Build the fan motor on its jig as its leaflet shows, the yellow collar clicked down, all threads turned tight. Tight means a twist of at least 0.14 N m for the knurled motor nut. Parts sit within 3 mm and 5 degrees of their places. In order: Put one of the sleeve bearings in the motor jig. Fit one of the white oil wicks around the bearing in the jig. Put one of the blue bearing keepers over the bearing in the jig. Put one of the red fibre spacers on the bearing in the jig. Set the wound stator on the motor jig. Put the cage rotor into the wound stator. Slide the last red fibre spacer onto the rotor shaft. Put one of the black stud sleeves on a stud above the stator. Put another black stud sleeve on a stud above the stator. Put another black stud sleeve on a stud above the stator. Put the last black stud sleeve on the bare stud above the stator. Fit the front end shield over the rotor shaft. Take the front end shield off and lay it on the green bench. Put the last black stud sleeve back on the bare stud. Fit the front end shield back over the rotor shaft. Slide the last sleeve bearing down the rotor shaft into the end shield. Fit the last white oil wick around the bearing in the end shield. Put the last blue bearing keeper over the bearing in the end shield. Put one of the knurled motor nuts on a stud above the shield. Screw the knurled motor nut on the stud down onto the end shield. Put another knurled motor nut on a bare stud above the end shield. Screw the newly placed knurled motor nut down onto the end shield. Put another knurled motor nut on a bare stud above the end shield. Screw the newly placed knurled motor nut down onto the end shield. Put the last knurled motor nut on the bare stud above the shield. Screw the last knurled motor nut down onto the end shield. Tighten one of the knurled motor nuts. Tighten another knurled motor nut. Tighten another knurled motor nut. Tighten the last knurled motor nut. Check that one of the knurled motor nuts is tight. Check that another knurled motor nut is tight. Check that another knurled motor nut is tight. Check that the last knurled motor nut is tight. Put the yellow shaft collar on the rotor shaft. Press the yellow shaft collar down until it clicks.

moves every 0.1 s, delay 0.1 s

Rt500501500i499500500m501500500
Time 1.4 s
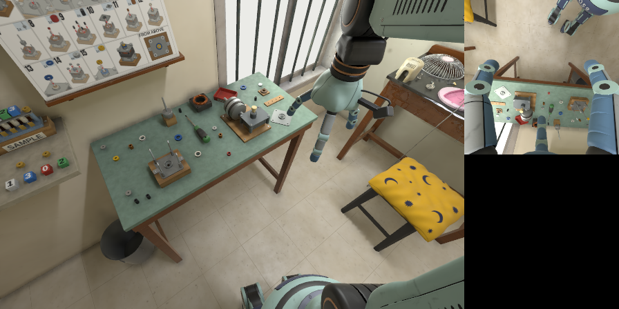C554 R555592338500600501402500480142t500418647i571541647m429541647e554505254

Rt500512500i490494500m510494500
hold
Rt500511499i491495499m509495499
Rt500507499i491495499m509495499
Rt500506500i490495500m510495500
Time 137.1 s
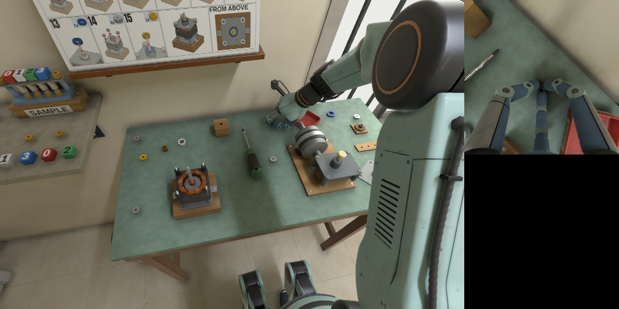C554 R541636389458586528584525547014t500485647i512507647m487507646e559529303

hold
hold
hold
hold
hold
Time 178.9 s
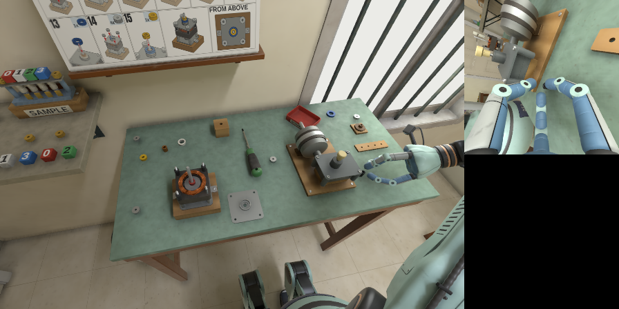C554 R607631335414550507550587497019t500482647i515507646m485508646e607542296

R501490500t500501499
Rt500501500
hold
hold
R498496500495503493500t500499500i502501500m499501500
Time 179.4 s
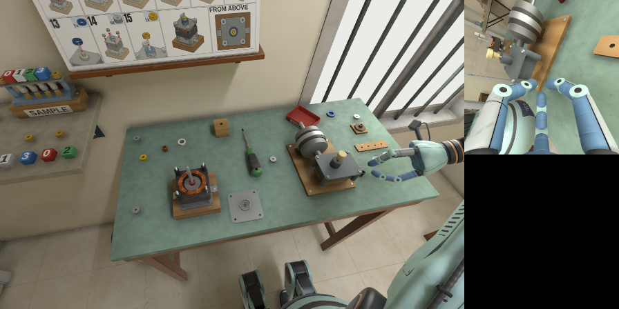C554 R608629335414550507550587497018t500483647i514508647m485508646e606541295

R495492500490506486500
R494492500488508483500
R495495500487509482500t500499500
R496496500488510482500
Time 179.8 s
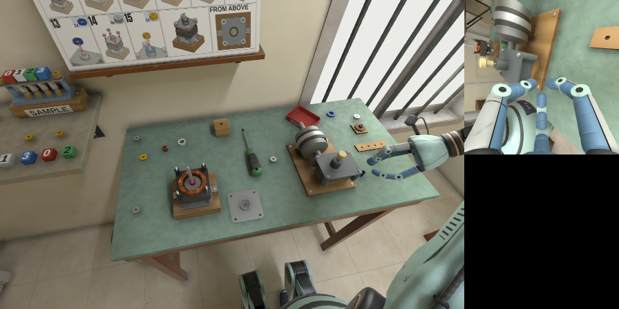C554 R606627335428569505567571477021t500482647i516509647m485509646e595530291

R496496500489510482500
R496497501490511481500
R496498501491512481500
R496499500492512481500
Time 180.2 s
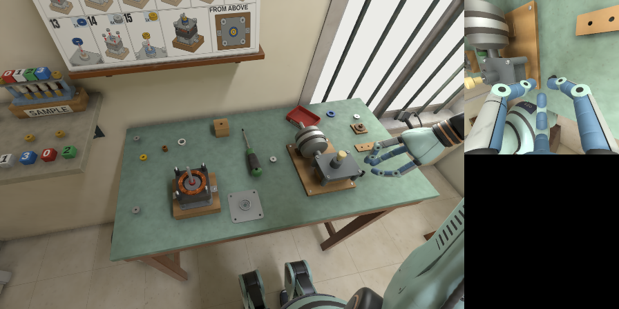C554 R605626336451587504577546455021t500481647i516509647m484509646e583521286

R496499500492513481500
R496499501493513481500
R496499501494513481500
R495501500496514481500
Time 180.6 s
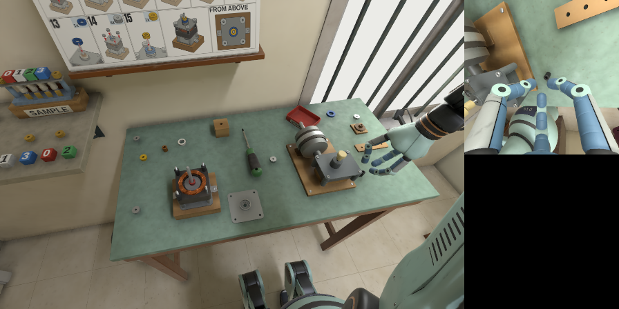C554 R604626336477597501575519437021t500481647i516509647m484509646e572515280

R495503500497514481500
R497507500497511485500
R498510501498507491500
R499508501500503496500
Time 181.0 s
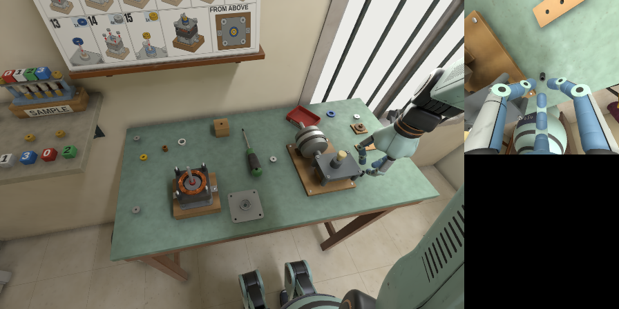C554 R603629336499600500566501425021t500481647i516509647m484509646e566513278

hold
hold
hold
R500507499
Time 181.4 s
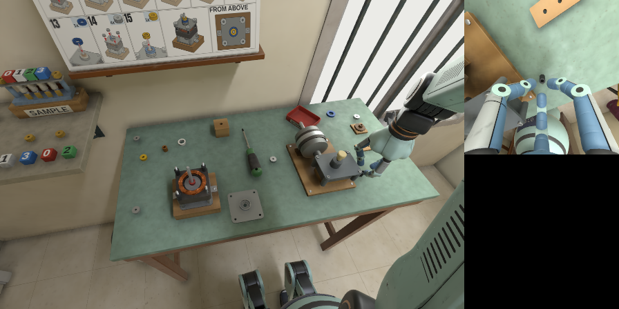C554 R603629336500600500566500425021t500481647i516509647m484509646e566513278

R501514499
R501516499
R500513499
R499510500
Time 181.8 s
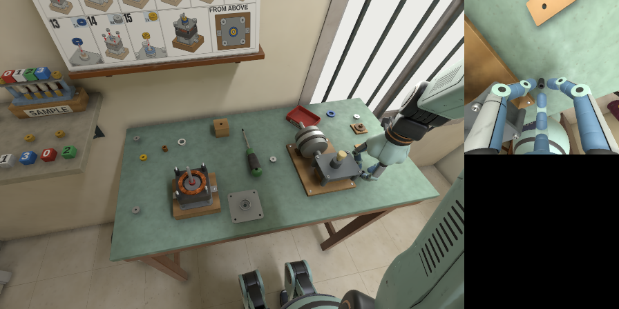C554 R603635335500600500566500425021t500481647i516509647m484509646e567515281

R500507500
hold
hold
Rt500506500i495497500m504498500
hold
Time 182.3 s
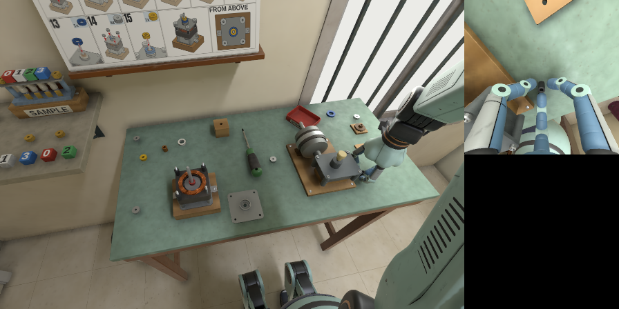C554 R603637335500600500566500425021t500481647i516509647m484509646e568516282

Ri495497499m504498500
Rt500506499i495497499m504497500
Rt500506500i495497500m504497500
Rt500501499i499499499m501499499
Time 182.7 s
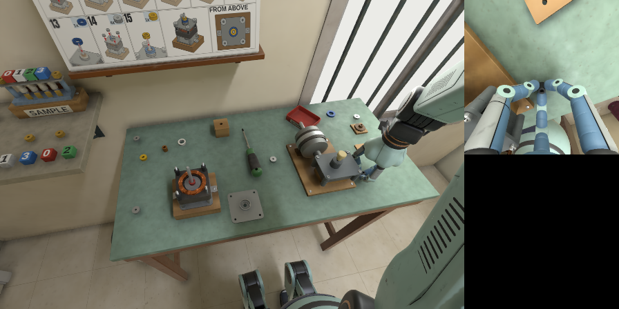C554 R603637335500600500566500425010t500488647i511507647m488507647e568516282

Rt500501499i497498498m503498498
R500497500
R500493500m503499498
R500487500t500502499
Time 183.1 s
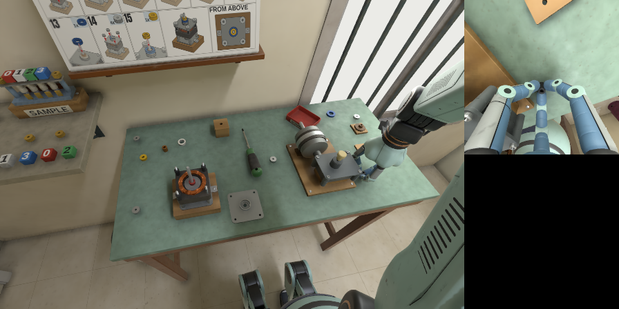C554 R603636335500600500566500425010t500488647i511506647m489506647e567515281

R500484500
R500489500
hold
hold
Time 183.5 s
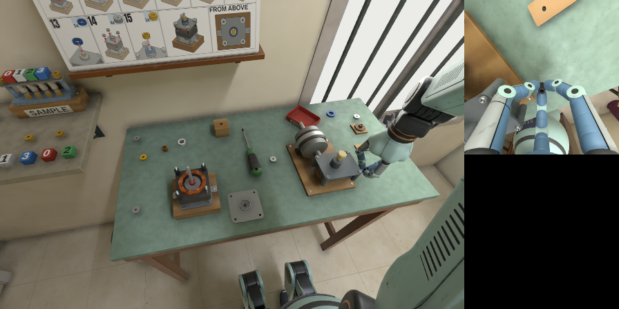C554 R603631336500600500566500425009t500488647i511506647m489507646e566514279

hold
R498489500
R495476501500498500500
R486464504500493500500
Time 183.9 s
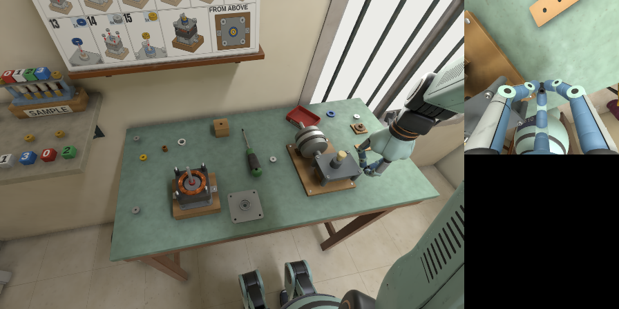C554 R602626336500600500567500425009t500488647i511506647m489507646e564512276

R476456506499488500500
R465454505499484500500
R457457503500481500500
R451462500500479500500
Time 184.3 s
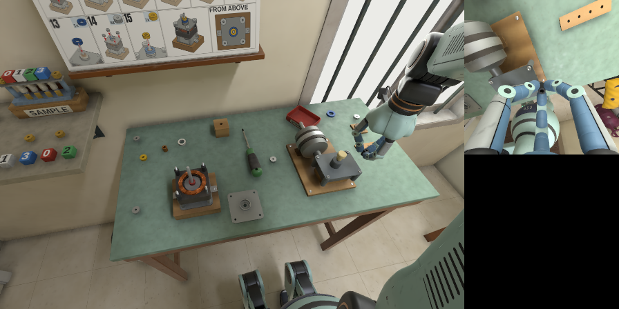C554 R588607337501600500582500442009t500488647i511506647m489507646e557508265

R447468497499479501500
R444473494499479501500
R442477492499479501500
R441481489499479501500m502499500
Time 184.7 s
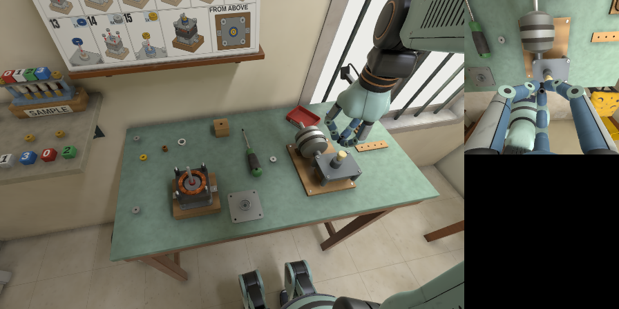C554 R564595335501600500596499471009t500488647i511506647m489507646e553506253

R440485487500480501500
R440489485500481502500
R440492484499481502500
R439495482499481501500
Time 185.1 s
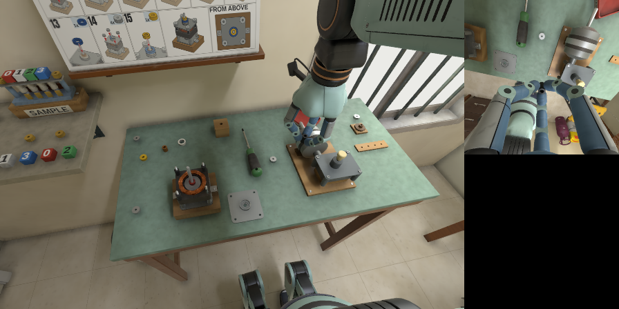C554 R539589329501600500600499499010t500488647i511506647m489507647e556505247

R438499481500482501500
R439502479500483501500
R440506478499484501500
R440510478499485502500
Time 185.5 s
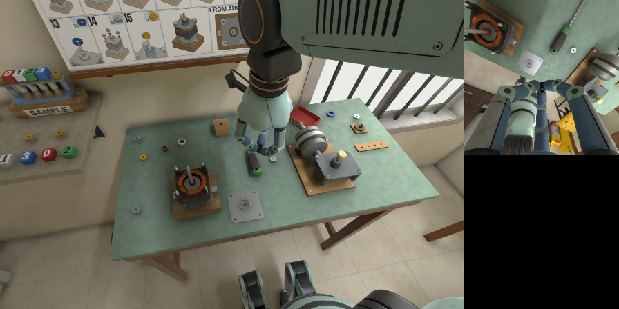C554 R513589320502600500597498525010t500488647i511506647m489507647e558505250

R443515478500486502500
R450521480500488501500
R459525483499491501500
R475526489499495501500
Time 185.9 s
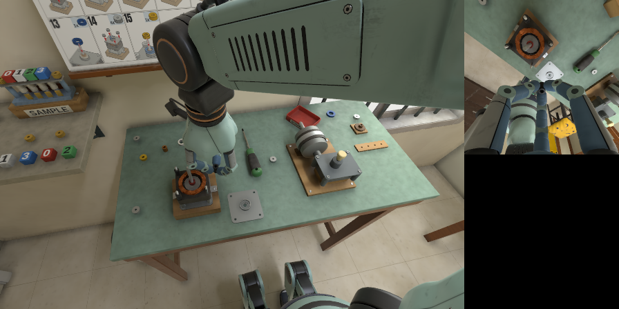C554 R491597311501600500591499542010t500488647i511506647m489507647e553506258

R489523495500497501500
R497514498500499501500
hold
R500501500i497499498m502498498
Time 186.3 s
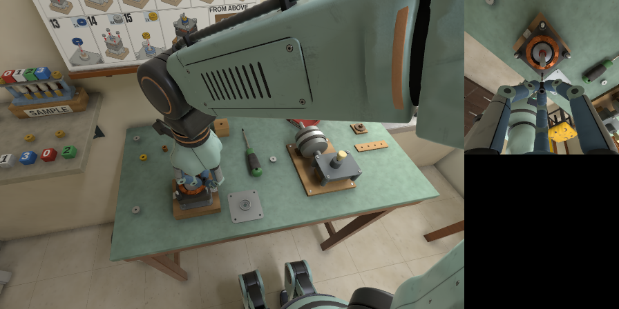C554 R488603310500600500590500544010t500488647i511506647m489507647e551507260

hold
R500501500
R500504501
R499507501
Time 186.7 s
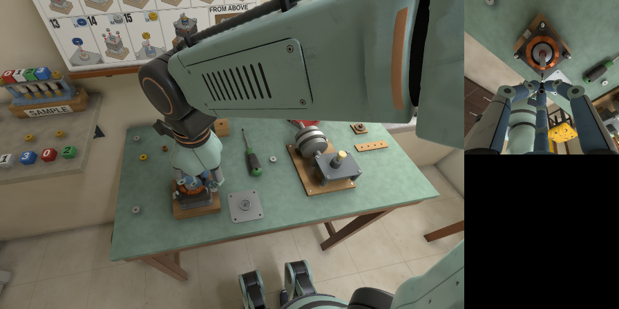C554 R488604310500600500590500544009t500488647i510507646m488506646e551507260

R499508501
R500506501
R500505500
R500505500
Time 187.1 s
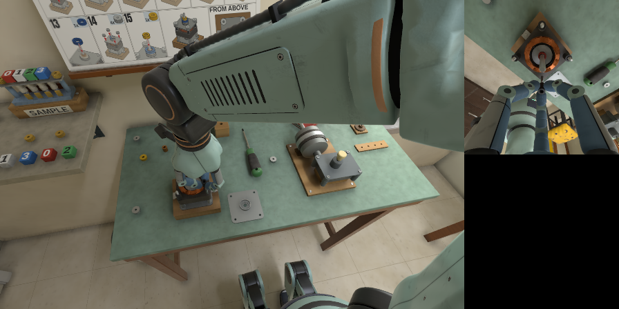C554 R488607310500600500590500544009t500488647i510507646m488506646e549507261

R500509500
R500514500
R500517500
R500516500t500502499i499498499m503500499
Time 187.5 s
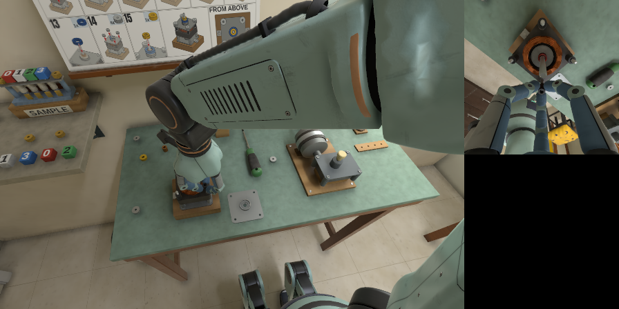C554 R488612310500600500590500544010t500488647i510507646m488507646e548508262

R500512500
R500507500
Rm503498499
Rm503499499
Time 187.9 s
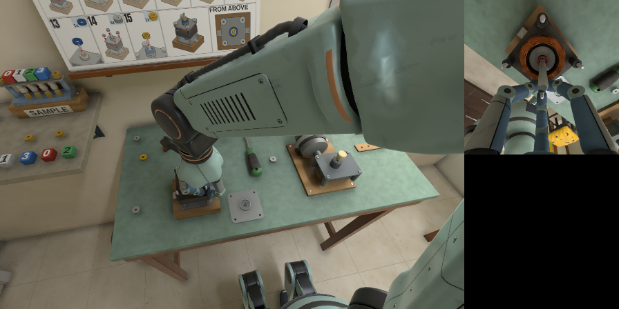C554 R488616310500600500590500544009t500489646i511507646m488507646e546508264

Rt500501500i499500500m501500500
Rt500499500i501501500m499501500
Rt500497500i503502500m497502500
Rt500496500i504502500m496502500
Ri503501500
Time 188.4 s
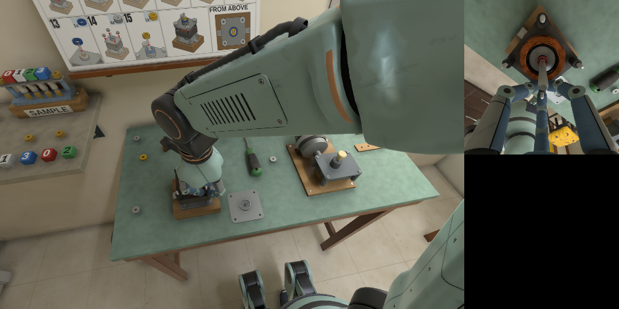C554 R488615310500600500590500544013t500487646i512508646m487508646e546508263

Rt500497500m499500500
Ri502500501
Rt500497501m501499500
Ri503500501
Ri503500500
R500500500
R501500499
Rt500498501
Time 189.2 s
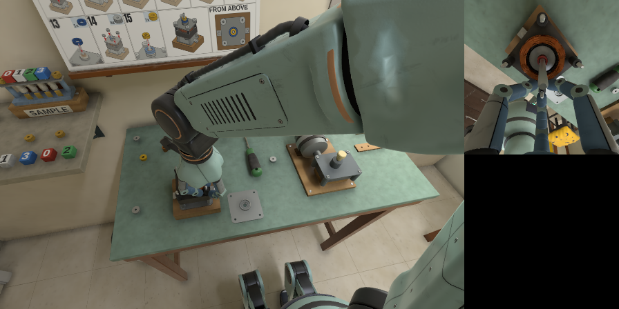C554 R488615310500600500590500544018t500484647i515509646m485509647e547508263

hold
Rt500501500i500500501
hold
R500499500t500501499
R500497500
R500494500t500499500i499500500
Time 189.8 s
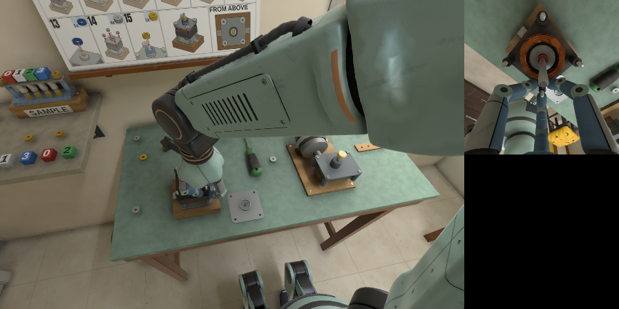C554 R489615310500600500590500544018t500484646i516509647m485509647e547508263

R500490500t500499500
R500488500
R500487500
R500486500m499500500
